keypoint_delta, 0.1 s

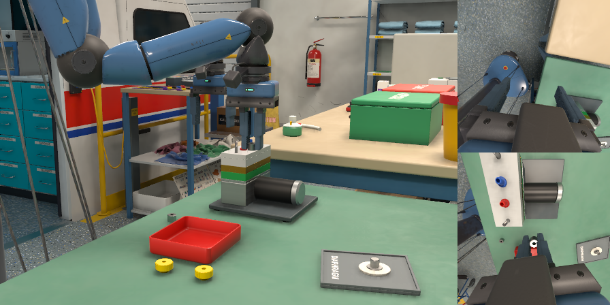R 48 189 1018, 0 100 1, 95 0 -30, 17. L -42 195 1367, 0 100 0, 88 0 -47, 94. Base. Camera 347, 0 20 98, 100 0 0

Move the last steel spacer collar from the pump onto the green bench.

R495515454508501496493501500 L500500500 B500500500
